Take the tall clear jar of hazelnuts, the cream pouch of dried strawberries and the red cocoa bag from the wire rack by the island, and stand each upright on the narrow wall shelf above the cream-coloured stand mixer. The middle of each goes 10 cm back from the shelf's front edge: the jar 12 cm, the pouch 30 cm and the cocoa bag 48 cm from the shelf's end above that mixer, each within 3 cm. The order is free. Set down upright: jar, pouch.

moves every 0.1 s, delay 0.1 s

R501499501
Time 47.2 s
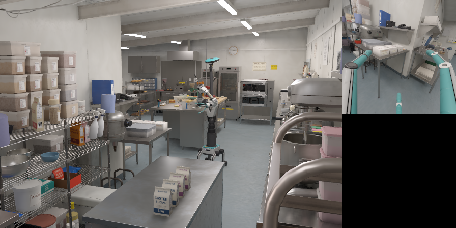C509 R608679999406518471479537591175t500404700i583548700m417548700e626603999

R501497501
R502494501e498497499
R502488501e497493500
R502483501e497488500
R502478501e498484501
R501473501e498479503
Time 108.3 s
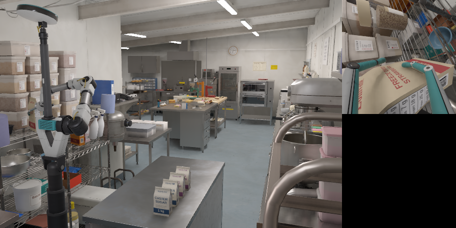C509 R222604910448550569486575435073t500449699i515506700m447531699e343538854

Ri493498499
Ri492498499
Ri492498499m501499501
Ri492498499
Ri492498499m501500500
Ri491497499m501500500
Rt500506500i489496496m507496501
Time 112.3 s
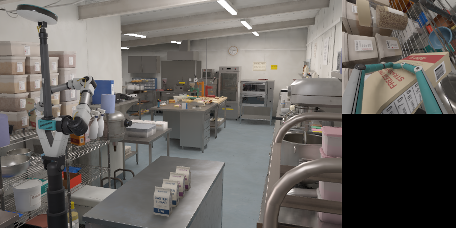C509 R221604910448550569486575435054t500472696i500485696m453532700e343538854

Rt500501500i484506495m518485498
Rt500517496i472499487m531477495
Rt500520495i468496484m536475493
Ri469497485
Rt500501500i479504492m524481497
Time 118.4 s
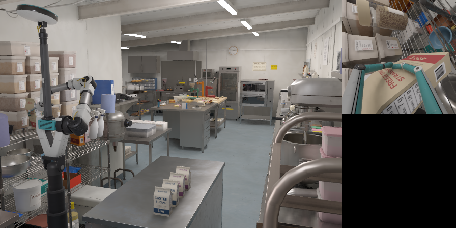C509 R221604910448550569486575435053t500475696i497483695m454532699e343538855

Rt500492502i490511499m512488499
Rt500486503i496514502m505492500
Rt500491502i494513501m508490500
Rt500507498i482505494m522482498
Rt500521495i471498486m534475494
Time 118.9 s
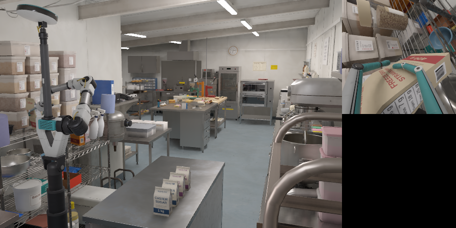C509 R222603910448550569486575436060t500463699i500485696m452533699e343538854

Rt500518495i470498485m535474494
hold
Rt500501500i481505493m524481497
Rt500491502i491511499m512487499
Rt500486503i497515502m505492500
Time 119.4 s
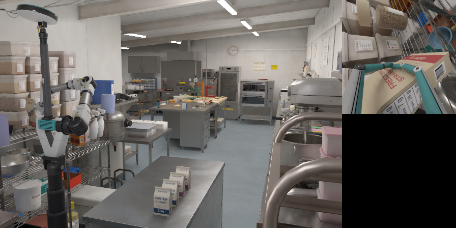C509 R222604910448550569486575435055t500472697i498483695m453532699e343538855

Rt500489502i496514502
Rt500504499i485507496m518484499
Rt500518496i474500489m531477496
Rt500521495i470498485m536474494
Ri471499486
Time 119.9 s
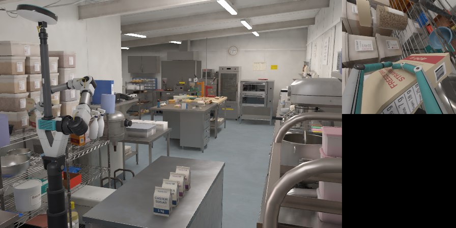C509 R221604910448550569486575435053t500475696i497483695m454532699e343538854

Rt500501500i480505493m524481497
Rt500491502i490511499m512487499
Rt500486503i497514502m505491500
Rt500492501i493512500m509489499
Rt500508498i481505493m523481497
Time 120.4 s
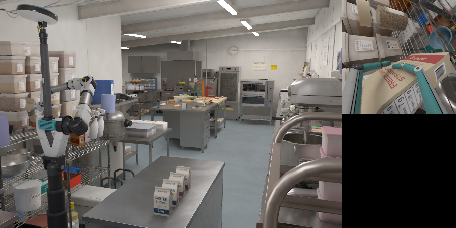C509 R222603910448550569486575436060t500464698i500485696m453533699e343538854

Rt500521495i470498486m535474494
Ri470499486
Rt500508498i474501488m532476495
Rt500498501i484507495m520483498
Rt500489503i494513501m508490500
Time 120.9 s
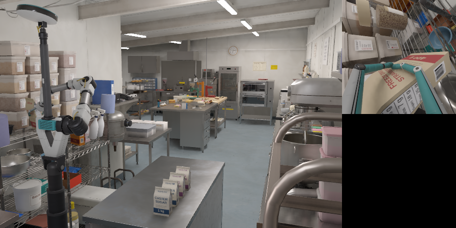C509 R222604910448550569486575435055t500473697i498483695m453532699e343538855

Rt500487503i497515503m505492500
Rt500497500i489510498m513487499
Rt500513497i477503491m526479497
Rt500521494i470498485m535474493
Rt500515496i471499486
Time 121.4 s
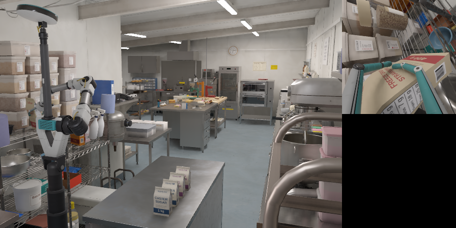C509 R221604910448550569486575435053t500475696i497483695m454532699e343538854

Rt500504499i478503491m528479496
Rt500494502i488509498m515485499
R499495499499500501500t500486503i497515503m505491500
R499490499497500501500
R499486499495500502500t500499500i488509498m513487499
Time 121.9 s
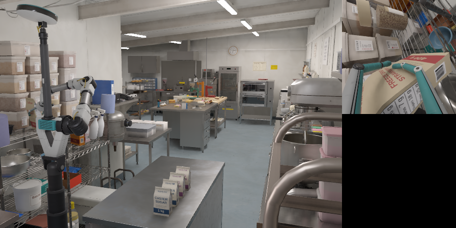C509 R222603910447550569485574435060t500462699i501488698m451534699e344538855

R499484499494500503500t500515497i475498489m528478497
R500485500494500504500t500522495i464490481m538474494
R500487499493500504500t500515496i467493482
R500489499493500504500t500508498i472500486m533475494
R499489499493500504500t500498500i481506493m521482497
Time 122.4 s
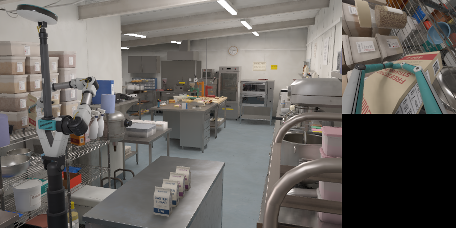C509 R222598910445554564482567428052t500475696i499483696m454532700e348540856

R499490500493500503500t500489502i491512499m509489499
R499491499494500503500t500487503i495514502m504492500
R499493499t500496501i487509497m513487499
Rt500512497i474498488m527478496
Rt500521495i465491481m537473493
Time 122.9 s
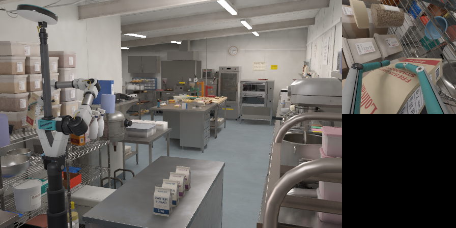C509 R221595910443556560480561423055t500469697i502488698m452533700e350542858

Rt500515496
Rt500504499i476503490m526479496
Rt500494502i486509497m515486499
Rt500486503i495514502m504492500
hold
Rt500501500i485507496m514486499
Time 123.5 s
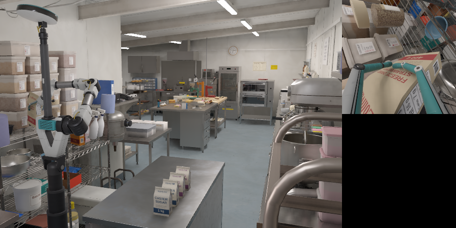C509 R221595910443556560480561423058t500464698i503489698m452534700e350542858

Rt500516496i471495486m529477496
Rt500521495i464490481m537474494
Rm536474493
Rt500506499i473501488m530477495
Rt500497501i483507495m518483498
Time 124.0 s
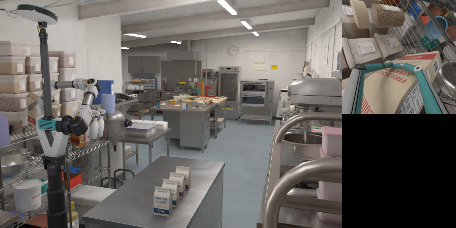C509 R221595910443556560480561423052t500475696i499483696m455532699e350542858

Rt500488503i493513501m506490500
Rt500487503i495514502m504492500
R501496497t500498500i485508496m514486498
R504489494t500514496i472497487m529478496
R508481489t500521494i464491481m537473493
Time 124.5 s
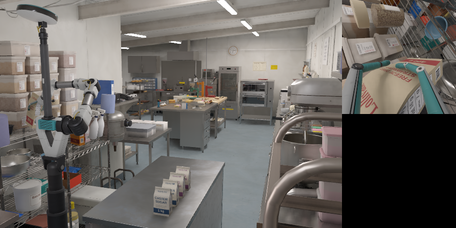C509 R222593909443556560480561423053t500474696i500484696m454533699e351542858

R513475484t500514496i467495483e517491489
R518472478t500507498i472501487m531476494e522489486
R524472472t500498501i482507494m519483497e528488482
R530473467499500500500t500489503i492513500m507489500e533489480
R533474465t500487503i495514502m504491500
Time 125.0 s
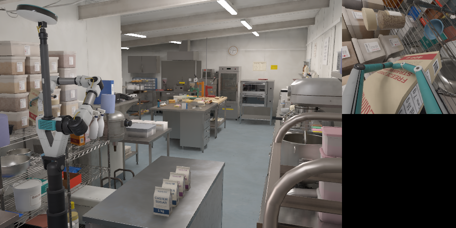C509 R230584901443556560479561423055t500471697i500485696m454533699e360537851

R535475467499501500500t500493502i491512500m507489500
R536476471500503500500t500509498i478500491m522481497
R538478477500506500500t500521495i465490482m536474494
R541480484500509500500t500518495i465491481m537474493
R543482490499512500500t500511498i472500487
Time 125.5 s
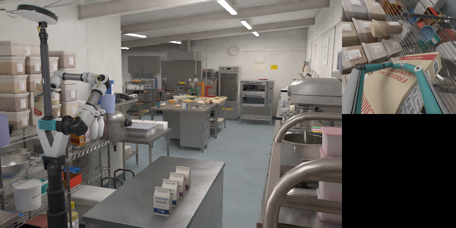C509 R247574889446556563475561425052t500475696i499483696m455532699e375533840

R545483497499515500500t500502500i482507494m522481497
R546485502499517500500t500492502i492513500m510488499
R547485506500518499500t500490503i495514502m507489500e519491470
R547486507500519499500t500494502i491512500m509488500e518491470
R548486507500519499500t500509498i477501491m523480497e516493471
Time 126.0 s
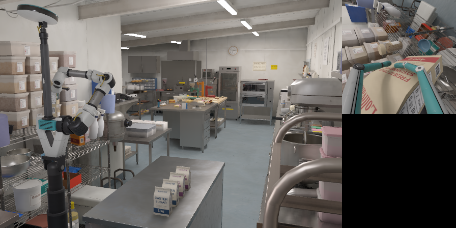C509 R272567891465556575456561434055t500467699i506492700m452533700e384530828

R548486507499519500500t500521494i464491481m537473492e516495474
R548486508500519500500t500518495i464492481m538473492
R548485508500519500500t500509497i470500486m533474493
R547486508500519500500t500499500i480506494m521480497
R547485508500519500500t500491502i490512499m509487499
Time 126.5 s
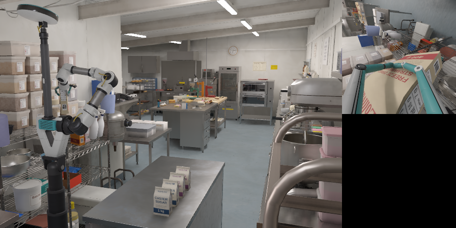C509 R295562896487556582439560449052t500474696i501484696m456533699e390528818

R547486508500519500500t500489503i493514501m506489500
R548485509500519500500t500494502i490512500m509487500
R548486509500519499500t500509498i477501492m523479497
R548485509500519499500t500521494i465491482m537473493e505498484
R547485508500519500500t500518495i464492481m538472492e504498485
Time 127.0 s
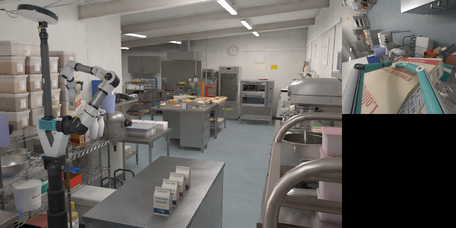C509 R316557900508557582428560466050t500476696i501485697m456533700e393527811

R547486508500519500500t500509497i470500486m533474493e504499487
R547485509500519500500t500499500i480506493m521480497e504500490
R548486510500519500500t500490502i490512499m509487499e503500492
R548485510500519500500t500488503i493514501m505489500
R548485510501519500500t500494502i490511499m508487499
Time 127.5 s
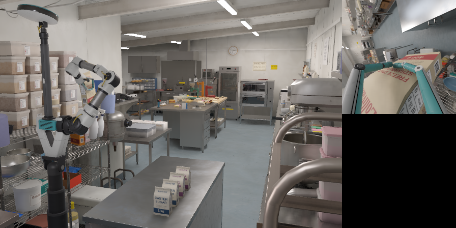C509 R340552904530557576421560486056t500467698i503488698m454534700e394527807

R547485509501519499500t500509498i477501491m523479496
R547486510500519499500t500521495i464491482m537473493
R547486510500519499500t500518495i464492481m538473492
R548486511500519500500t500509497i470500486m533474493
R548485511501519500500t500501500i480506494m520480497e497498501
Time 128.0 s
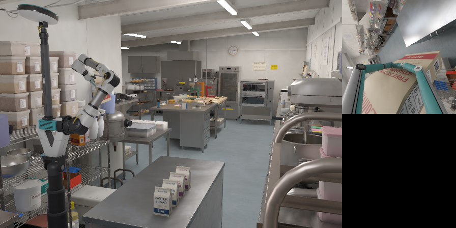C509 R363546908551557565421560509050t500476696i501484696m457533699e393526808

R548485510501519500500t500491502i490512499m509487499
R548485510501519499500t500489503i494514501m505489500
R546485510500518499500t500493501i491512499m509487499
R543486510500517499500t500509498i477502492m523479497
R537488509501515500500t500521495i464492483m537473493
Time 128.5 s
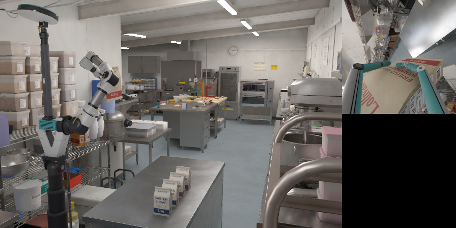C509 R387540912567557547427560532051t500474697i504488698m453532700e390525811

R528490506501511500500t500518495i464492481m538473492
R518492503501508499500t500509497i470499486m533474493
R508494500t500499500i480506493m521480497
Rt500490502i490512499m509487499
Rt500488503i494514501m505489500
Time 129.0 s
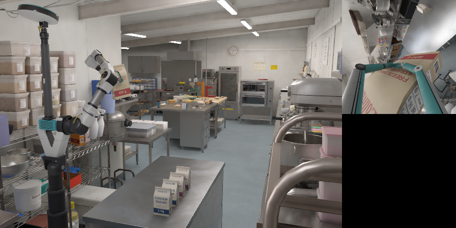C509 R395538913572557540430561538053t500473696i502485697m456533700e388525813

Rt500494502i490512499m508487499
Rt500509498i477502491m523479496
Rt500521495i464492482m537473493
Rt500518495i464492481m538473492
Rt500508498i471500487m532475494
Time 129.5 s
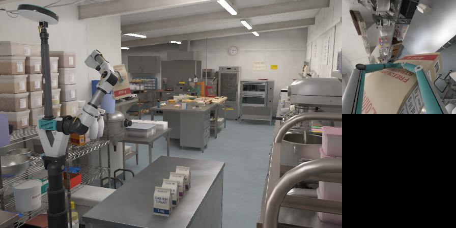C509 R395538913572556541431561538050t500476696i501484696m457533699e388525813

Rt500499500i481506494m519480497
Rt500490502i491513500m507487499
Rt500489503i493514501m505489500
Ri493513501
Rt500506499i481503494m519482498
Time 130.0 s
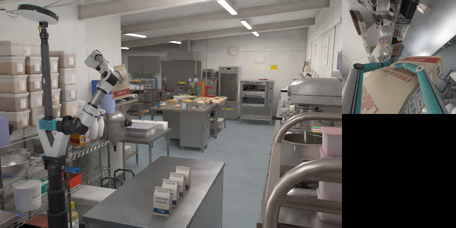C509 R395538913572556541431561538056t500465699i506493700m452534700e388525813

Rt500518496i468493485m533475495
Rt500521494i463490480m539472492
Rt500513496i466495483
Rt500502499i478504492m523478496
Rt500492502i488510498m511485499 B501500500
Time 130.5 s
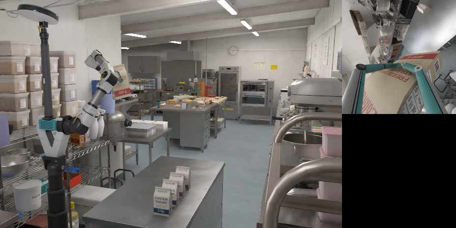C509 R395538913572556541431561538051t500475696i501484697m457533700e388525813

Rt500488503i493514501m505489500 B502500500
Rt500491502i493513501 B503500500
Rt500506498i480504493m519480497 B504500500
Rt500519495i467493484m534473494 B505499500
Rt500520495i463491481m539472492 B506499500
